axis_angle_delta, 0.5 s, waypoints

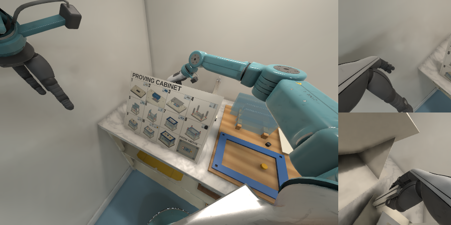R 629 -244 124, 0 0 -100, 63 78 0, 19, tips 16 29 125, 23 62 125, 7 63 125. L 458 140 343, 0 0 -100, -82 -57 0, 96, tips 15 12 123, 21 -106 124, 4 -106 125. Base. Head -22 46. Camera 157 -30 507, 65 -26 -72, -37 -93 0

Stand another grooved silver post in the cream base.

right position: 0.0 0.0 0.0; rotation: -0.76 0.65 0.02 0.1; gripper: 2.5; thumb: 0.0 -0.3 0.0; index: 0.0 0.3 0.0; middle: 0.0 0.3 0.0
left position: 0.0 0.0 0.1; thumb: 0.0 0.0 0.0; index: 0.0 0.0 0.0
base: 0.0 0.0 0.0
